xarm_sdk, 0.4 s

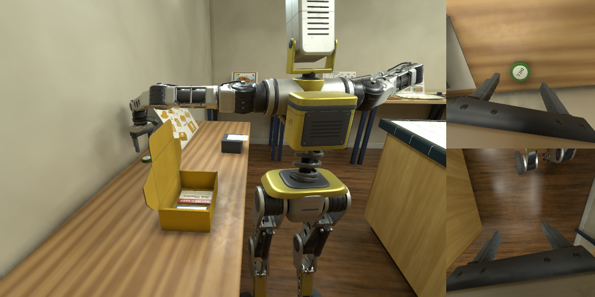R 319 -241 148, 0 0 -100, 0 100 0, 85. L 341 676 82, 0 0 -100, -87 50 0, 84. Base. Camera -716 338 517, 91 -6 -40, -7 -100 -1
right.set_servo_cartesian([318.6, -241.4, 148.0, 179.9, 0.1, -179.8])
right.set_gripper_position(656)
left.set_servo_cartesian([340.7, 675.8, 82.1, 180.0, -0.1, -120.1])
left.set_gripper_position(648)
base.move(0.0, 0.0, 0.0)

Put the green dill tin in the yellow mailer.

right.set_servo_cartesian([318.5, -241.4, 148.0, 179.9, 0.1, -179.8])
left.set_servo_cartesian([342.1, 676.2, 47.8, 180.0, -0.1, -120.1])
base.move(0.0, -0.1, 0.0)
